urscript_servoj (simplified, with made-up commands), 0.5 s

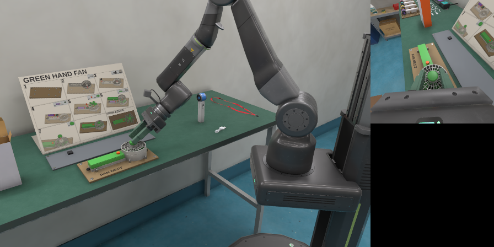R joints 16 41 97 92 33 57, 598 -24 879, 69 37 -62, 47 -88 0, 37. Torso joints 429. Base. Camera 312 840 1335, 11 -91 -41, -99 -12 0
servoj([0.2762, 0.7217, 1.7001, 1.5991, 0.5766, 0.9962])
rq_move(170)
set_torso([0.429])
set_base([0.000, 0.000, 0.0000])

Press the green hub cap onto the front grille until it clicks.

servoj([0.2736, 0.7109, 1.6988, 1.5813, 0.5743, 1.0210])
rq_move(255)
set_base([0.000, 0.000, -0.0003])
